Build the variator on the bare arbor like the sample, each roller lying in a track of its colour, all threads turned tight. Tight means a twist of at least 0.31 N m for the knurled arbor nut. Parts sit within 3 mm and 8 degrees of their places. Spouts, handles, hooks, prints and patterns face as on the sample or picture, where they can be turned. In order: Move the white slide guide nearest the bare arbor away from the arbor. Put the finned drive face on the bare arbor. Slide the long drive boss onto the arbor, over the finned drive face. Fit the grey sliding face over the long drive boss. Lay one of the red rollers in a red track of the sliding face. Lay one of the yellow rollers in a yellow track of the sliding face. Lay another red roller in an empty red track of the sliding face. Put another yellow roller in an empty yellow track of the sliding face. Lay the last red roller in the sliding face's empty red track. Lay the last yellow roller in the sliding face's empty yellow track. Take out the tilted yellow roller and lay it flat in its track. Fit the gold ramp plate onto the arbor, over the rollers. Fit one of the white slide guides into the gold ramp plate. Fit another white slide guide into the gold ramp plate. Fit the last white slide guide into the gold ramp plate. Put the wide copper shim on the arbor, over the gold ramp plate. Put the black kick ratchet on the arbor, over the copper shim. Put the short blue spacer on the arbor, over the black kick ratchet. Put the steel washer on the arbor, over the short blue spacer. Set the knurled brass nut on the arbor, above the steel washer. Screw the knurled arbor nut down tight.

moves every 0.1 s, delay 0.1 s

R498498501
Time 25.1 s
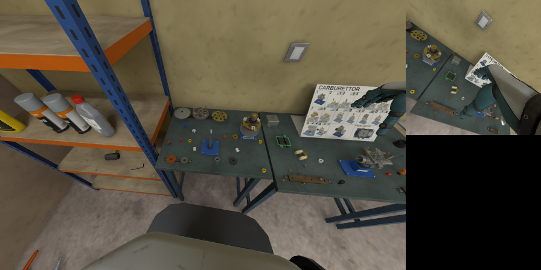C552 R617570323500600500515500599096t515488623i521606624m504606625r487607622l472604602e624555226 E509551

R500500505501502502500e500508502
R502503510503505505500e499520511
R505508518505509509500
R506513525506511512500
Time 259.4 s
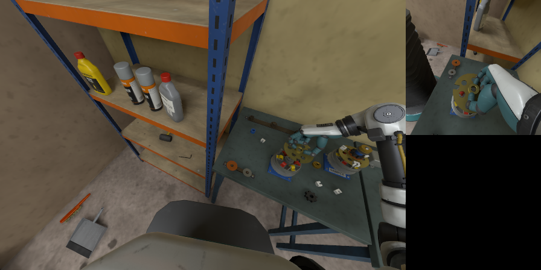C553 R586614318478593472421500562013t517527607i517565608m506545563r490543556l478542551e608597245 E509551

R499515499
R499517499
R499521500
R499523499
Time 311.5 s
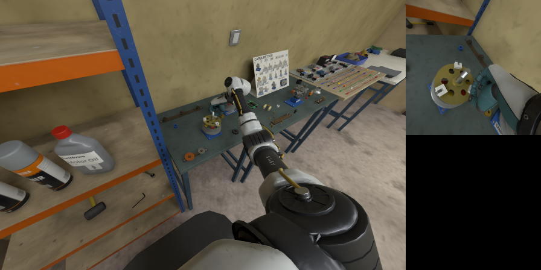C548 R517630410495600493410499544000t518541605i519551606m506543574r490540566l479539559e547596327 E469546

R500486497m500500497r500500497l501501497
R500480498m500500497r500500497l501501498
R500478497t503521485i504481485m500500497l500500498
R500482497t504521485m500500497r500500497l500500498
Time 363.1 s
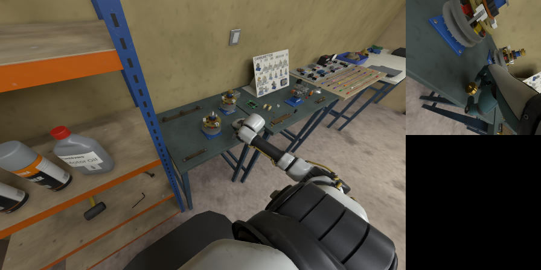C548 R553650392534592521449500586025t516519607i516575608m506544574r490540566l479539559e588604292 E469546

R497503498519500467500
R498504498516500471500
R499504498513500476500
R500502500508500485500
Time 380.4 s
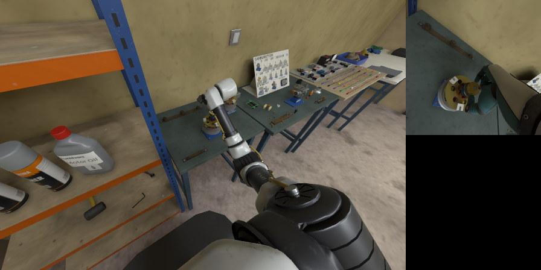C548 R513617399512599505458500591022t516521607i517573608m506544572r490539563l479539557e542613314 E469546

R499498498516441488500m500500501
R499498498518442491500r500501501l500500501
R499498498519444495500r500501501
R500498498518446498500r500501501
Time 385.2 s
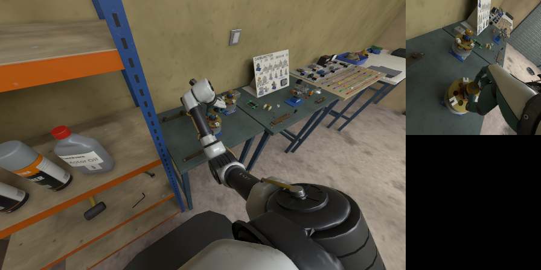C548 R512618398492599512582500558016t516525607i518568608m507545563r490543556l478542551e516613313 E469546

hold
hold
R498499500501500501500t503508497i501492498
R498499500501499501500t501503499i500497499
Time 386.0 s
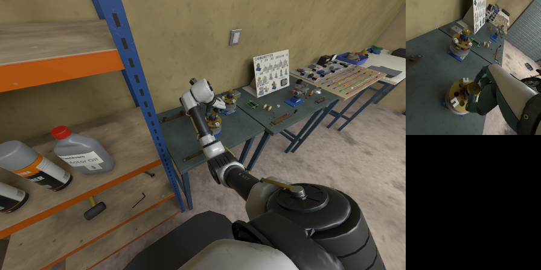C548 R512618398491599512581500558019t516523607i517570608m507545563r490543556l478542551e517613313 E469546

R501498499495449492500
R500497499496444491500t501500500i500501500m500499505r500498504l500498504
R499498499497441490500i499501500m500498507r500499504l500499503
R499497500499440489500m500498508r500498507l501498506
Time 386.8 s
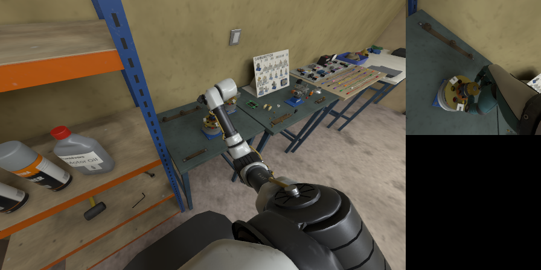C548 R513618399512599505459500591022t516521607i517573608m507543573r490541563l478540557e542614314 E469546

R498497498516440488500m500500501
R499498498518441491500r500500502l501500501
R500498498519444495500
R501498498519445498500l500499501
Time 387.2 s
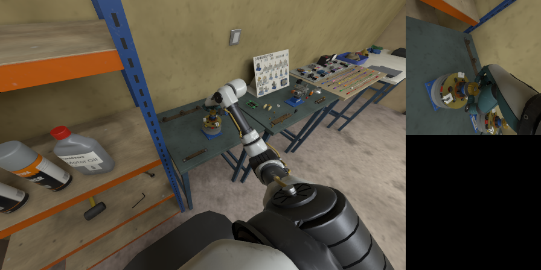C548 R512617399513593534407501536022t516521607i517573608m506543574r490541565l478540559e557609314 E469546

R501498498519447502500l500499501
R500498499517449505500
R500498499516450508500
R500498500515451510500
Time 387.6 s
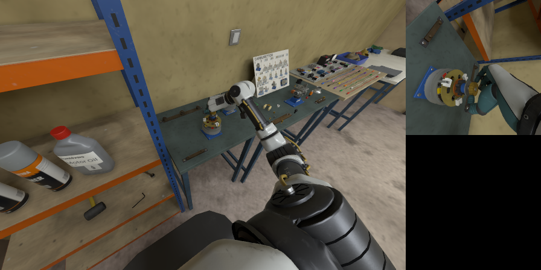C548 R511617400482582554406501467022t516521607i517573608m506543574r490541566l478539560e569601315 E469546

R500498499513456510500
R499497499509467509500
R499497498505479506500
hold
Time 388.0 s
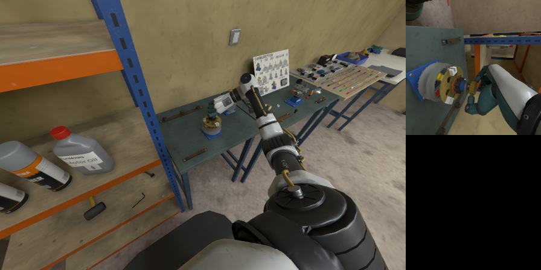C548 R510616400443569546438501422022t516521607i517573608m506543574r490541566l479539560e562595322 E469546

hold
hold
hold
hold
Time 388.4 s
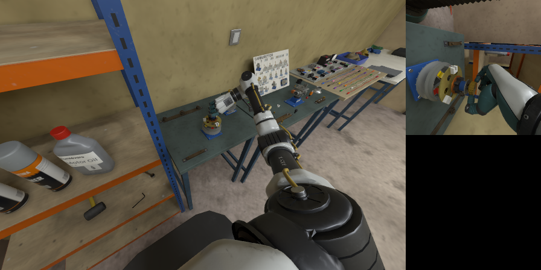C548 R509616399438566542444500417022t516521607i517573608m506543574r490541566l479539560e560594324 E469546

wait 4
R499499499500500499500t501505500i501495500
R499499499499500498500
Ri501495500
Rt500499500i500499500
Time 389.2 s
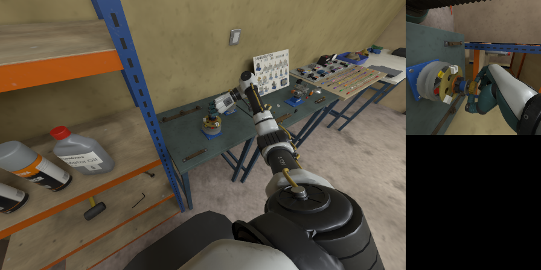C548 R509616400439567542444501417018t517524607i517569608m506543574r490541566l479539560e559594324 E469546

R500498498t500502498i501496498m500500499r500500498l500500499
R500498498500501500500t500507497i501492496m500500497r500500497l501500497
R500498499500505499500t501510496i502490495
R500498499498512498500m500500497r500500497l501501497
R501498498495525494500t501510497i502489496m500500497r500500497l501501497
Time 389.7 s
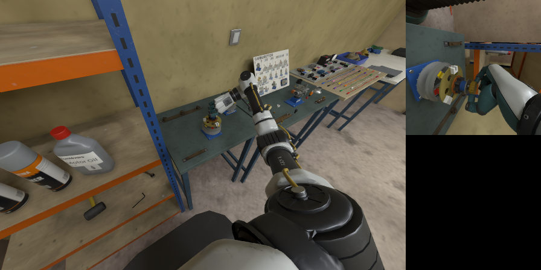C548 R509617400440568542443500418016t517525606i518568607m506544572r490541564l479539557e559594324 E469546

R501498498491537492500i501489497m500500497r500500497
R500498498488544491500m500500497r500500497l500500498
R500498498486547492500m500500497r500500497l500500498
R499498499484549494500
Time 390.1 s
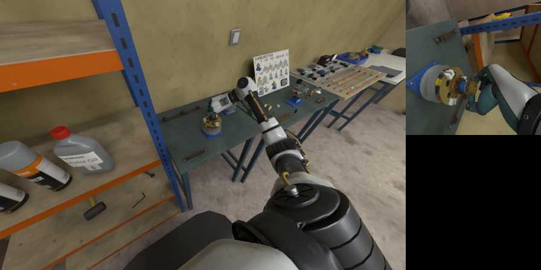C548 R510617400467578554415500448015t516525606i517568608m507544568r490540560l479540554e568599317 E469546

R499498499483551497500i502489495m500500497r500501497l500501498
R500498499482552500500
R500499499482553503500
R500498499482554506500m500501498r499501499l500501499
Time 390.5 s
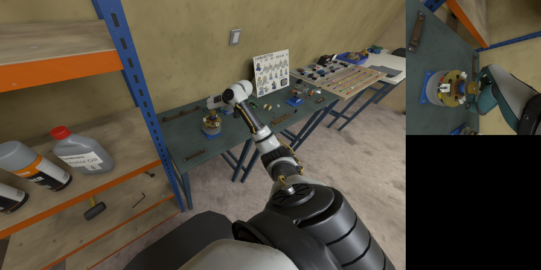C548 R512617400504590544400500510015t516525606i517568608m507544565r490541557l479541552e563606314 E469546

R500498498483554508500
R500498498486554511500
R500498497489555512500
R500499497492555512500
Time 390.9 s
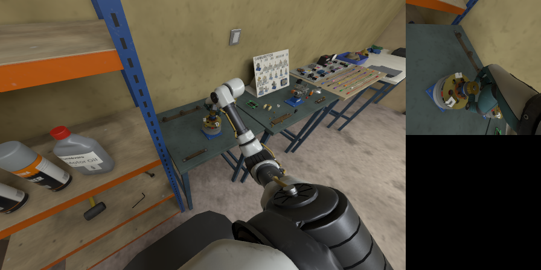C548 R513618399515598515429500571016t516525606i517568608m507545563r490542556l478542551e549612314 E469546

R499499497495555511500
R499499497497554510500
R499499497499554509500
R498499497501555509500
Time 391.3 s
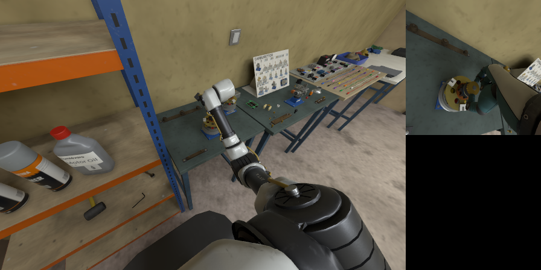C548 R513618398504600501492500600016t516525607i517568608m507545563r490542556l478542551e536615313 E469546

R498499497503554509500
R498499498505552508500
R498499498505548507500
R497498498505539505500
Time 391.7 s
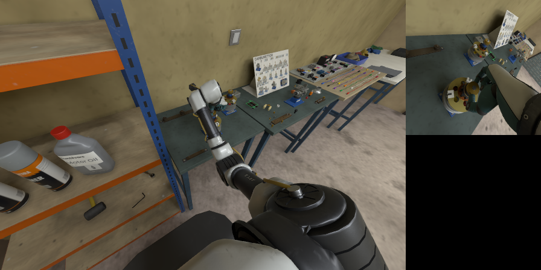C548 R513618398493600505557500582016t516525607i517568607m507545563r490542556l478542551e522615312 E469546

R497498499503527503500
R498498500502515501500
R498498500
hold
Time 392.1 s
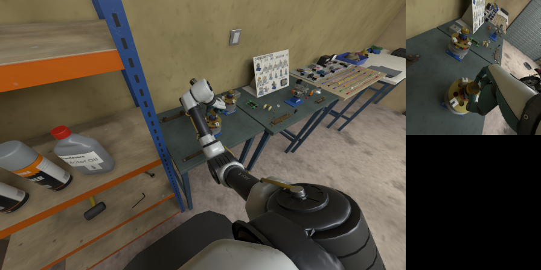C548 R512618398492599513584500554016t515525607i517568607m507545563r490542556l478542551e516612313 E469546

Rt504511496i502489496r500501499
hold
R498498500500500501500t502507498i501493498
R498498500501500501500t500502499i500498499r500499500
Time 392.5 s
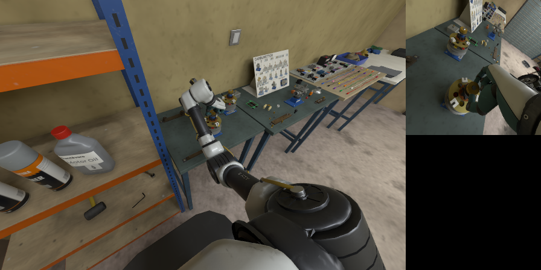C548 R512618398492599513585500552016t516525607i517568608m507545563r490543556l478542551e515612313 E469546

R498498500501498501500t499498500i500501500
R499499500499493499500t499496501i499504500
R500498499496484498500i500503500
R500498499494470495500t500498500
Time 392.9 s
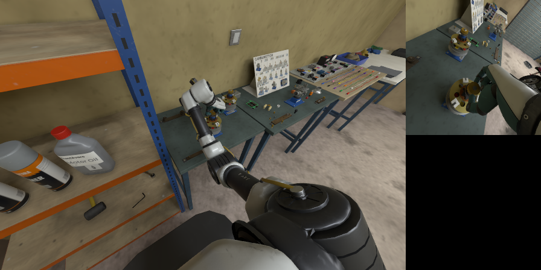C548 R512618398491599514584500555019t515523607i517570608m507545563r490542556l478542551e516613313 E469546

R500498499494457494500t501500499m500499504r500500503l500499501
R500498499495448492500i500501500m500500506r500499503l500498505
R500498500496443491500m500500506r500499507l500499504
R499498500498441490500t501500500m500500506l500499503
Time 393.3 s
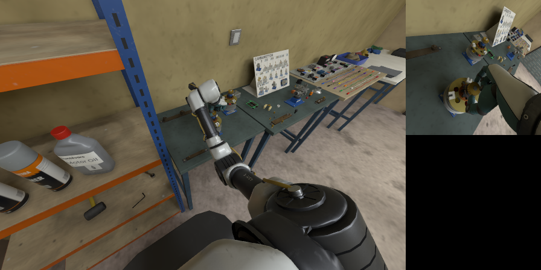C548 R513618398495600502548501588022t515521607i517572608m507544566r490541558l478540553e524615312 E469546

R499498500500441489500m500499505l501500502
R499497499502441489500m500499504r500500502
R499497499504440489500r500500502l500500502
R499498499508440487500r500500502l500500502
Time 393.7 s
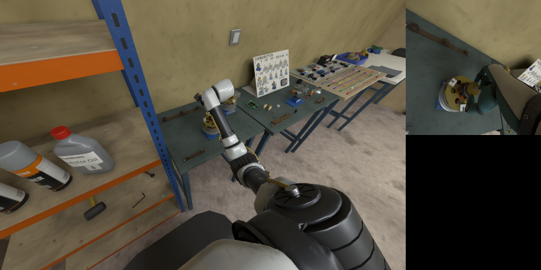C548 R513618399509600502474500596022t516521607i517573608m507543573r490540564l479540556e539614313 E469546

R498498498513441487500
R498498498517441489500r500500501l500500502
R499498498518442492500
R500498498519444495500
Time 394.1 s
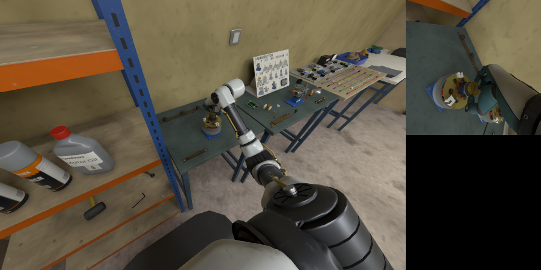C548 R512618399516595527413500550022t516521607i517573608m507543574r490540566l478540558e554611314 E469546

R500499498519447499500l501499500
R500499498518449502500
R501498498517450505500
R501497499516450507500
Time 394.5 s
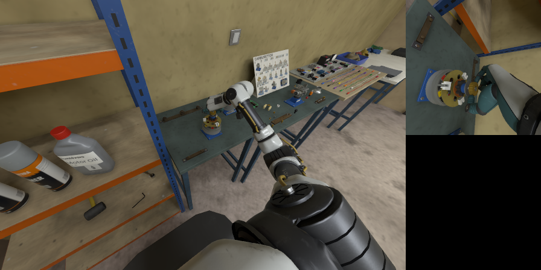C548 R511617400491585553402501482022t516521607i517573608m507543574r490540566l479539559e568603314 E469546

R501498500515450510500
R500498499512457510500
R499498498508468509500
R499497498504481505500
